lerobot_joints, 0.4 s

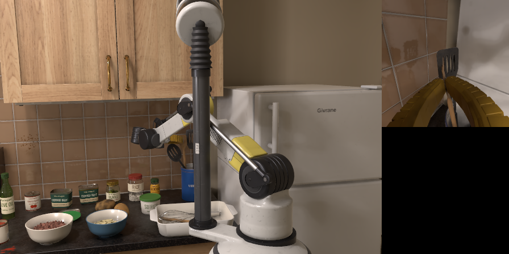R joints -71 62 116 -77 81 -105, 518 657 284, 96 -17 -23, -12 -97 22, 0. Torso joints 230. Camera -989 -427 625, 82 55 -15, 56 -83 -2
{"j1.pos": -71.2, "j2.pos": 61.6, "j3.pos": 116.1, "j4.pos": -76.7, "j5.pos": 81.3, "j6.pos": -105.3, "grip.pos": 0, "t1.pos": 229.8}

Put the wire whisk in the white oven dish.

{"j1.pos": -71.2, "j2.pos": 63.5, "j3.pos": 114.5, "j4.pos": -79.0, "j5.pos": 84.5, "j6.pos": -102.6, "grip.pos": 0, "t1.pos": 229.8}
